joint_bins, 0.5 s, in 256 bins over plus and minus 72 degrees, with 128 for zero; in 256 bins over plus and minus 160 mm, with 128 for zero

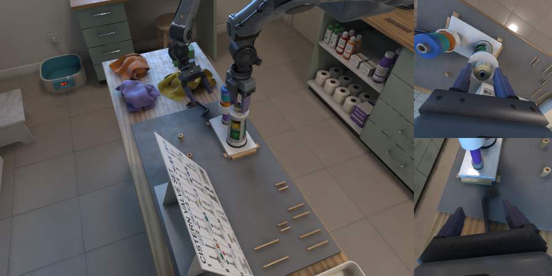R joints 72 38 -132 72 -15 42 -151, 420 -205 853, -22 67 -71, 95 32 0, 83. L joints 103 8 -131 112 -49 -2 -156, 370 58 994, 0 0 -100, -28 96 0, 47. Torso joints 652. Base. Camera 741 789 1697, -22 -65 -73, -94 35 -2

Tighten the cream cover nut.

128 128 128 128 128 128 128 225 117 137 142 126 112 122 226 129 128 128 128 128
